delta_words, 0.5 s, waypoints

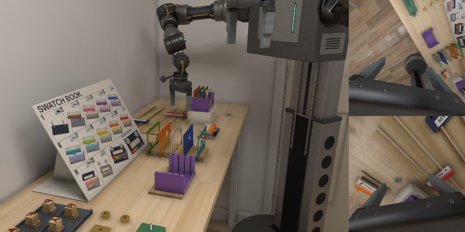R 28 398 1421, 0 100 0, -60 0 80, 110. L 166 54 746, 0 100 0, -44 0 90, 110. Base. Camera 494, 0 30 95, 100 0 0

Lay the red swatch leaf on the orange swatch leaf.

R left 40 down 11 away 85 ccw 25 L right 0 B500500500
